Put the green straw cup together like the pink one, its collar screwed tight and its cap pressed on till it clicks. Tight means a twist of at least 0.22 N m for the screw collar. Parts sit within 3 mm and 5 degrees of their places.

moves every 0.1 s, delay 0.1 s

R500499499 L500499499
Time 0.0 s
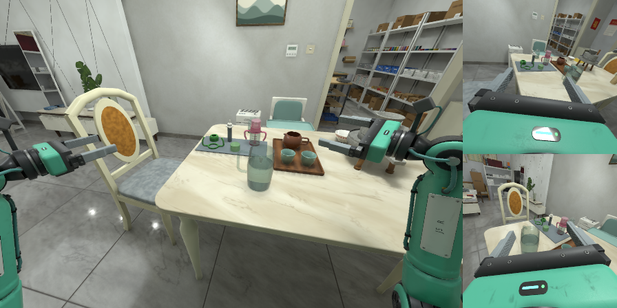C531 R570545359435507576571470564110e612628283 L411554357558506581581497442110e376634272

B500501499
B500505496
B500511491
B501517487
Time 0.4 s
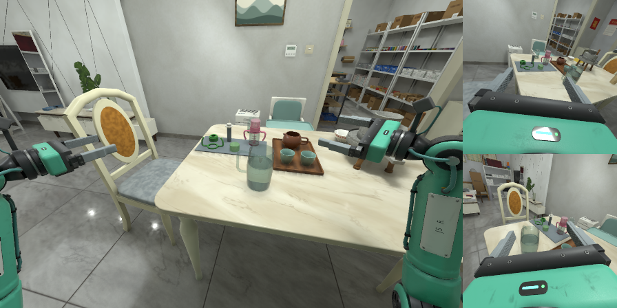C531 R569545359435507576571470564110e612628284 L411554357558507581581497442110e375634271

R499499499 L499500499 B501522483
B501527478
B501532474
B502537471
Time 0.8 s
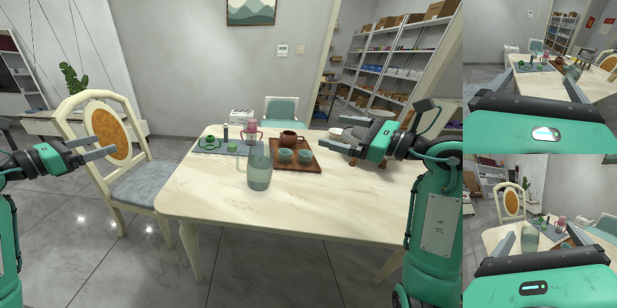C531 R570545359435506576571470564110e611628283 L411554357558507581581497442110e375634272

B502541467
B502546463
B503550460
B503554457
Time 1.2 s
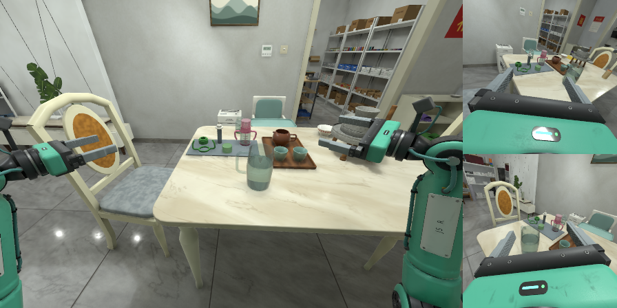C531 R570545359435507576571470564110e613628285 L411554357558507581581497442110e377634270

B503557454
B504561451
B504564449
B504566447
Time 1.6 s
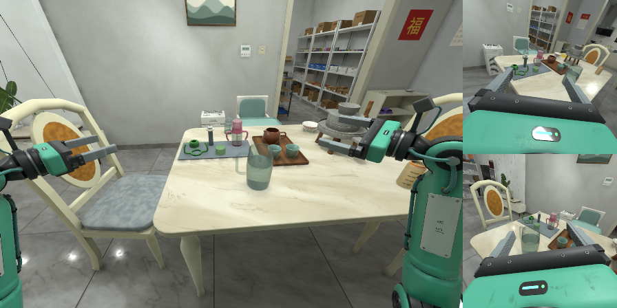C531 R570545359435507576571470564110e612628283 L411554357558507581581497442110e375634272

B505568445
B505570444
B505572442
B505573441
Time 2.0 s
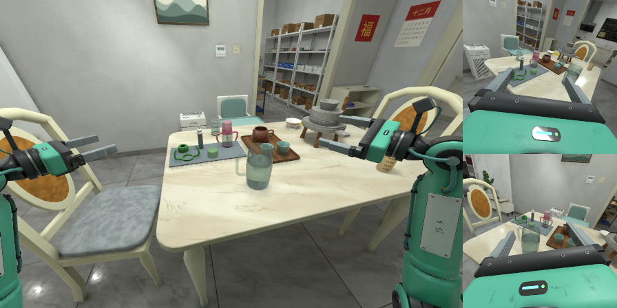C531 R570545359435507576571470564110e614628285 L411554357558507581581497442110e378634269

B505574441
B505574441
B506573441
B506573442
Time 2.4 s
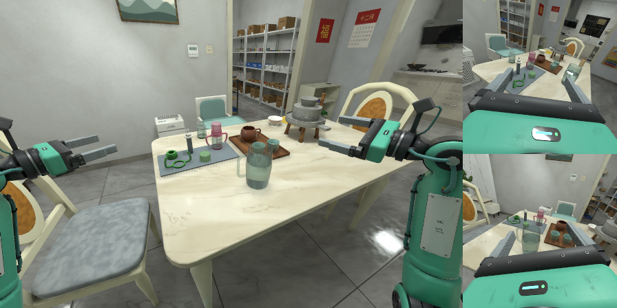C531 R570545359435507576571470564110e612628284 L411554357558506581581497442110e376634272

B505572442
B505571443
B505569445
B504566447
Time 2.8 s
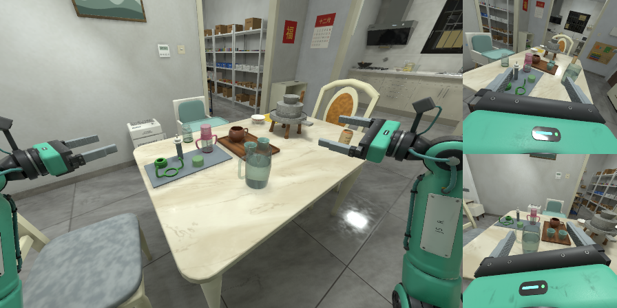C531 R570545359435507576571470564110e614628285 L411554357558506581581497442110e378634269

B504564448
B504561450
B504558453
B503555457
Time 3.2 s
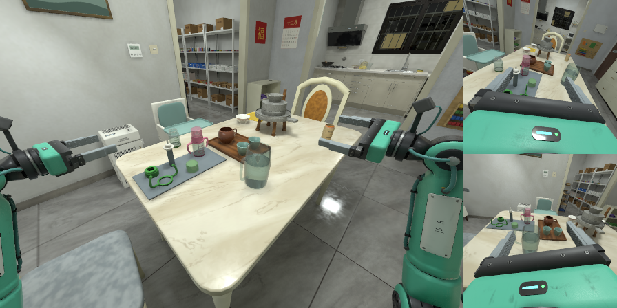C531 R570545359435507576571470564110e614628285 L412554357558506581581496442110e378634269

B503551460
B503546463
B502542466
B501538469
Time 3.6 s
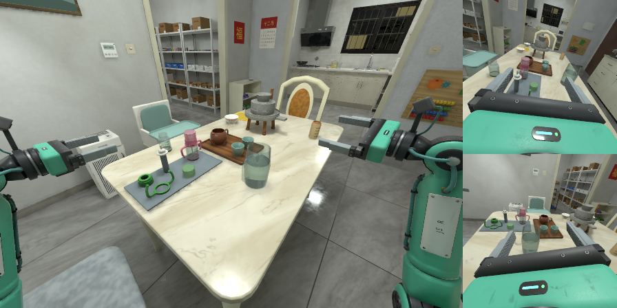C531 R570545359435507576571470564110e614628284 L412554357558507581581496442110e377634270

B501533473
B501528478
B501523482
B501517486
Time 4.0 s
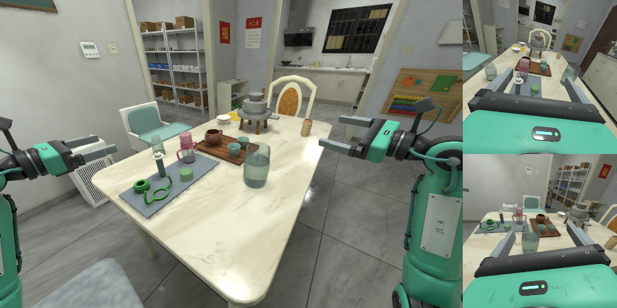C531 R570545359435507576571470564110e612628283 L412554357558507581581497442110e376634272

B500512490
B500507495
hold
hold
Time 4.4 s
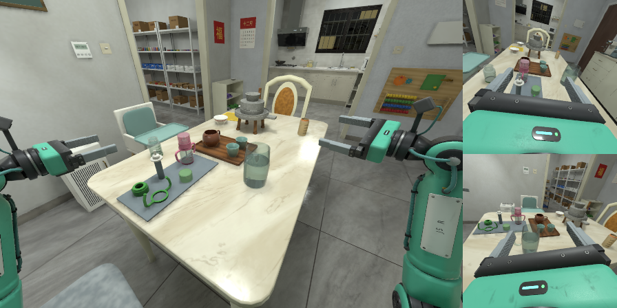C531 R570545359435507576571470564110e612628283 L412554357558506581581497442110e376634272

hold
hold
hold
L497505511499499501484
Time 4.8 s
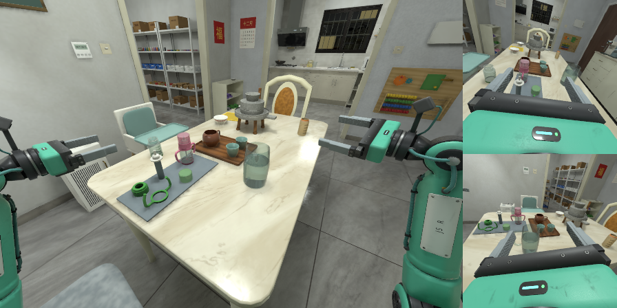C531 R570545359435507576571470564110e612628283 L411554357558507581581497442110e376634272

L493511524498497501500
L487517537496495502500
L481521546494493503500
L477523550492492503500
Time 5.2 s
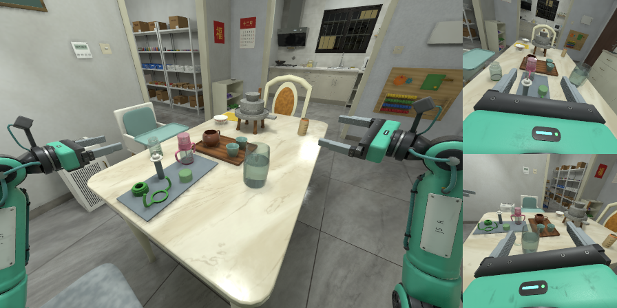C531 R570545359435507576571470564110e612628283 L407560370554512584584496446094e375633273

L475523551491491504500e493483519
L474523551489490506500e492478523
L475524551487490507500e492474526
L478524552486490507500e496472529
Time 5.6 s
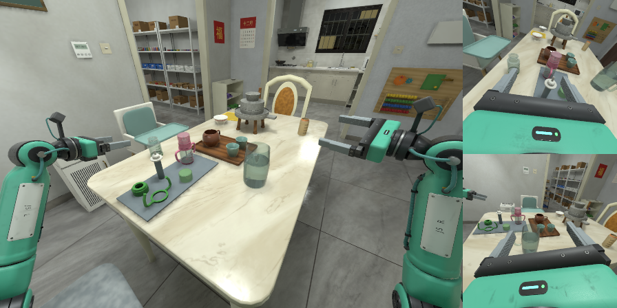C531 R570545359435507576571470564110e612628283 L396571393541528587591495459094e372625281

L482525552486490507500e502473534
L489526552486491507500e510476538
L495527552487492507500e517478541
L500528551489493506500e523481540
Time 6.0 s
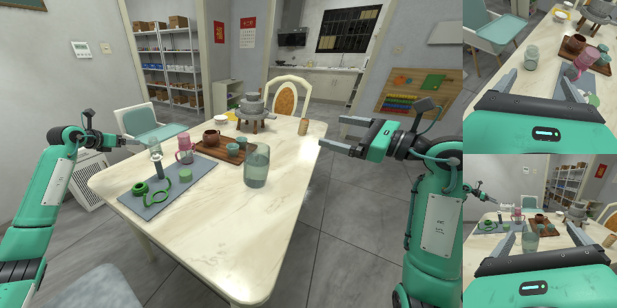C531 R570545359435507576571470564110e612628283 L390584416526550583596497472094e372614295

L503529549491495505500e527484538
L505527542495497503500e526489531
L506524534e522494522
L504518523e517497515
